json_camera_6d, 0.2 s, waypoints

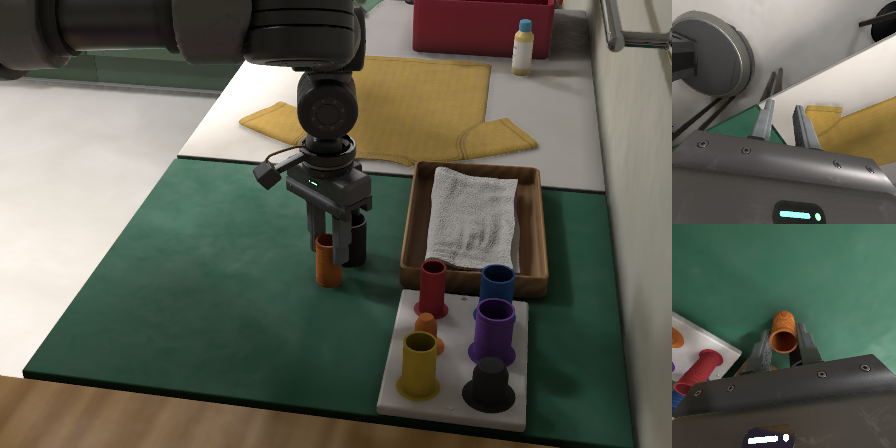R -9 31 1206, 1 85 53, -68 -38 63, 33. L -281 -329 1542, 0 85 53, 79 -33 52, 27. Camera 716, -1 -85 -53
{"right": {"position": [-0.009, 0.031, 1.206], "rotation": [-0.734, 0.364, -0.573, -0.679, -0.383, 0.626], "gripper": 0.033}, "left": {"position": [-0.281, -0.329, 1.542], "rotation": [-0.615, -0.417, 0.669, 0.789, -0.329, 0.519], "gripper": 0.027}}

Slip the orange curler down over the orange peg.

{"right": {"position": [-0.004, 0.027, 1.196], "rotation": [-0.734, 0.364, -0.573, -0.679, -0.388, 0.623], "gripper": 0.027}, "left": {"position": [-0.281, -0.329, 1.542], "rotation": [-0.623, -0.413, 0.664, 0.782, -0.333, 0.526], "gripper": 0.027}}
